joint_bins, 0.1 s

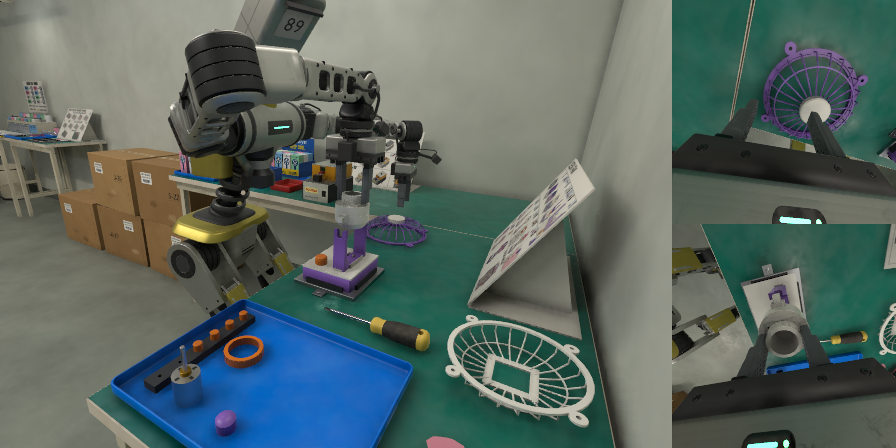R joints 113 41 -97 119 109 -88 -5, 353 -123 196, 0 1 -100, 99 -14 0, 45. L joints 81 63 -81 116 -93 93 52, 390 263 99, 0 0 -100, -1 -100 0, 70. Torso joints 323. Base. Camera 575 -789 375, -34 88 -33, 93 37 3

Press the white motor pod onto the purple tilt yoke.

128 128 128 128 128 128 128 81 128 128 128 128 128 128 128 162 128 128 128 128
